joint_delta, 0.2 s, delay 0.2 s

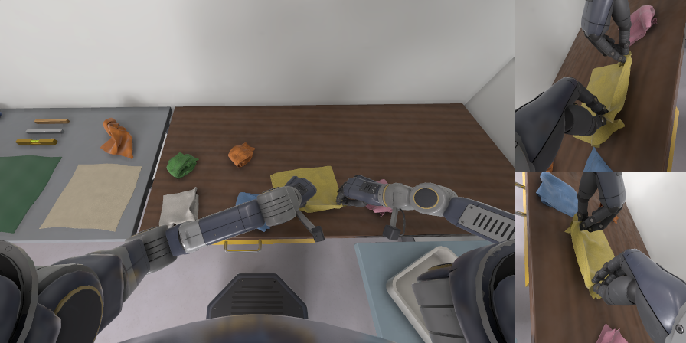R joints 89 83 -127 108 104 -21 -55, 373 -275 866, 12 0 -99, 61 79 8, 0, tips 15 48 123, 23 59 127, 5 45 122, -13 47 122, -28 49 109. L joints 4 27 -74 98 2 -69 29, 372 -133 867, 13 0 -99, -70 71 -9, 0, tips 11 -43 124, 22 -50 125, 9 -55 127, -13 -47 122, -28 -49 109. Torso joints 623. Base. Head 0 57. Camera 102 -2 1471, 54 0 -84, 0 -100 0

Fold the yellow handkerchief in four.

R512493479503476505507500t505533479i496474488m500495497r500500500l500500500 L512474485501485508500500t509462477i496523488m496517492r500499500l500500500 B500500500
